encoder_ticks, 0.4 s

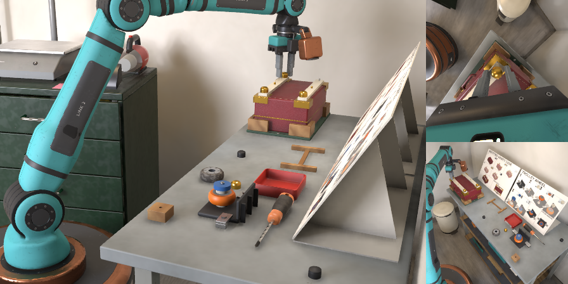R joints -75 23 72 0 85 89, 274 802 932, 0 -1 -100, 24 97 -1, 32. Camera 1404 -650 1329, -67 67 -33, 70 71 1
1193,2314,2869,2048,3010,3061,32

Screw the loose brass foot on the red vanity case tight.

1193,2313,2870,2048,3009,2403,32
